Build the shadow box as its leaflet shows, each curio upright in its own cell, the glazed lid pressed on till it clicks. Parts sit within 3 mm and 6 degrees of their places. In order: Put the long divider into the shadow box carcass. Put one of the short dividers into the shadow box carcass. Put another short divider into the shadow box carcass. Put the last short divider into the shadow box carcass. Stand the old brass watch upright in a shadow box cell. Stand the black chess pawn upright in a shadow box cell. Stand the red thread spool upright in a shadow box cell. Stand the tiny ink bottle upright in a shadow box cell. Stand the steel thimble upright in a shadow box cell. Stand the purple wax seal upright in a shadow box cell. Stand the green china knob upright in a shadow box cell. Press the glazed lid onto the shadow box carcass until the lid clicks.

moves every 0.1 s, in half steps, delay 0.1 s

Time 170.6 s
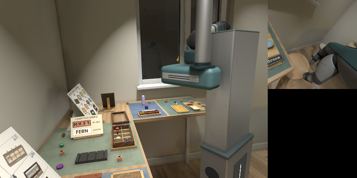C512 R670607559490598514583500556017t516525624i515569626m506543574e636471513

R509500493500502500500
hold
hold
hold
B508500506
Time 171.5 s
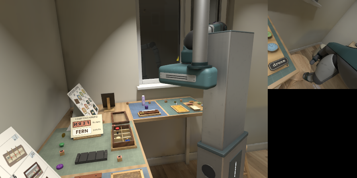C512 R658607571489598514580500560017t516525624i515569626m506543574e622471526

B562503551
R498500499 B563503552
B560503549
B553502544
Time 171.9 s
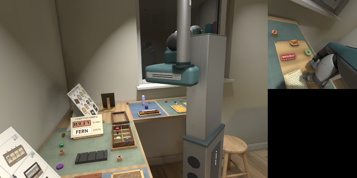C512 R621607600488598512570500571017t516525624i515569626m506543574e593471550

B542502535
B529501524
R503500499 B514501511
R505500498
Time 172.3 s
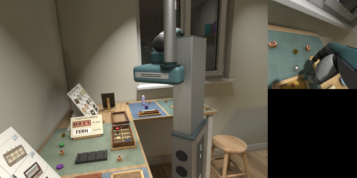C512 R596607614487599511563500577017t516525624i515569626m506543574e576471560

hold
hold
hold
hold
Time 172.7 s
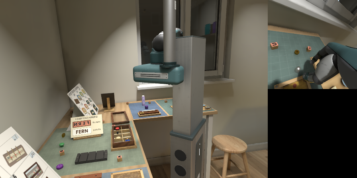C512 R597607614487598511564500577017t516525624i515569626m506543574e577471560

hold
hold
R495518513500498500500
R490536526500496500500
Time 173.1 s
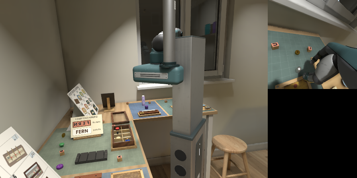C512 R597607614487598511563500577017t516525624i515569626m506543574e576473561

R490548526
R493548519500498500500
R494544509
R497536503
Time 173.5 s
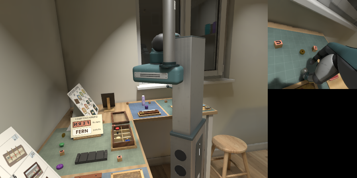C512 R595617619486598510562501579017t516525624i515569626m506543574e575483563

R500522500
R500508500
hold
R500500500
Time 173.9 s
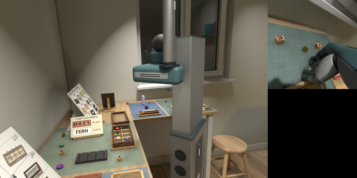C512 R594621619486598511561500579017t516524624i515569626m506543574e575486563

Rt500506500i500495500
hold
Ri500494500
Rt500505500i500494500
Ri500494500
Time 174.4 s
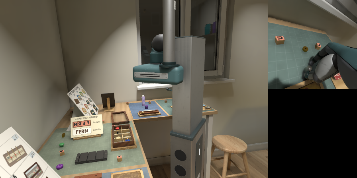C512 R595621619486598511562500579009t516530624i516564626m506543574e575486563

Rt499504500i500494500
Rt499500500i500497500
Rt500504498i501495498m500500499
Rt501506498i501494498m500500497
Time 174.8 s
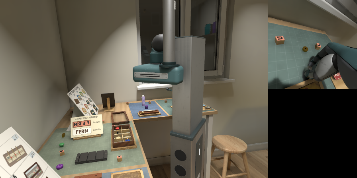C512 R595621619486598511562500579005t515531625i515560626m506543574e575486563

Rt501508498i501494498
Rm500500497
Rm500500497
Rt500506499m500500497
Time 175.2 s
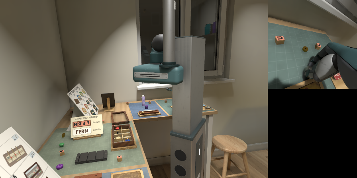C512 R595621619486598511562500579004t515533624i516560626m506544571e575486563

R500496500
R500480500m500500497
R496462499
R482452491501496498500
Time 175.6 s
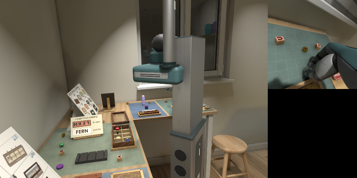C512 R595618619486598511562500579004t515533625i516560626m506544568e575482563

R461448485501492498500
R434454476501488498500
R410462471500486500500
R397468466500482500500
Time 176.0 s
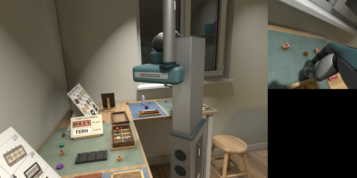C512 R585608615487599511556499583004t515533625i516560626m506544567e569471563

R394472464500480500500
R395476461500480500500
R396480459500480500500
R395482456500478500500
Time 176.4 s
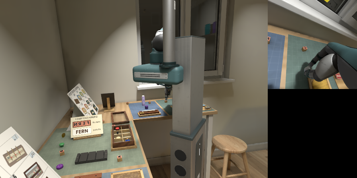C512 R564602607486599509544498590004t515533625i516560626m506544567e558464565

R394484452500478500500
R396486448499478502500
R399488445499478502500
R401490441499476502500
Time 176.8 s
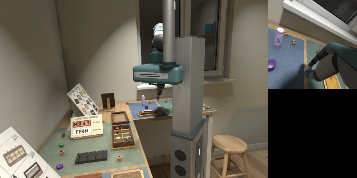C512 R543599597485599507530498595004t515533625i516560626m506544567e545460565

R402490438500476500500
R404492434499474502500
R407494431499474502500t502506498
R410496428499472502500
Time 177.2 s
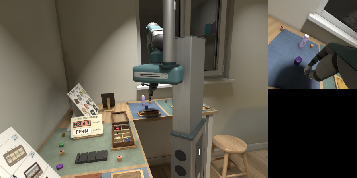C512 R524597584483599504512498599004t515533625i516560626m506544567e530459565

R414496425499472502500
R415498421499470502500
R418498418497470501500
R422500413497468501500
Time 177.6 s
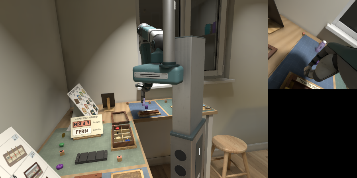C512 R507596568483599500492498600004t517533624i516560626m506544567e513460561

R426502410497468501500
R429504407497466501500t499506499
R431506408497464501500
R432506404497462501500
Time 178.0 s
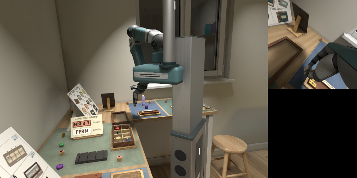C512 R493597550483598495468500595004t516533624i516560626m506544567e495464553

R434508405497462501500
R438508407497462501500
R440508407496462500500
R440508407496460499500
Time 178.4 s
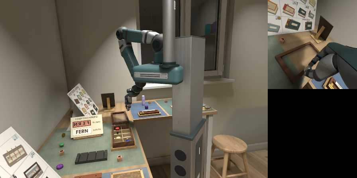C512 R480598531486598489444501583004t516533625i516560626m506544567e476467539

R439508409498460499500
R437506409498462499500
R437504409498462499500
R435500408498462499500
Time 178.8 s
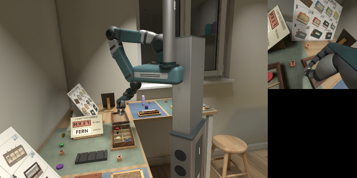C512 R468600513491598484423503564004t516533625i516560626m506544567e464467519

R439494405500462500500
R450488409501464503500
R465482415501468503500
R483480435501476503500
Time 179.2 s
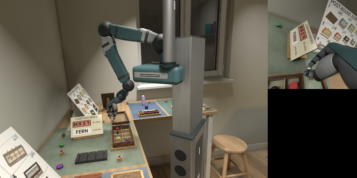C512 R457599495495598483409502541004t516533625i516560626m506544567e460462499

R496480455501482503500
R503488477501490503500
hold
hold
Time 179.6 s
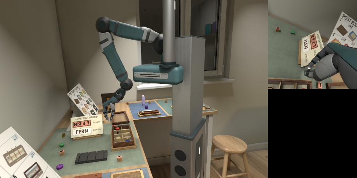C512 R455595487495599484405501531004t516533625i516560626m506544567e460460493

hold
B500500497
B499500489
R500500500 B499500476
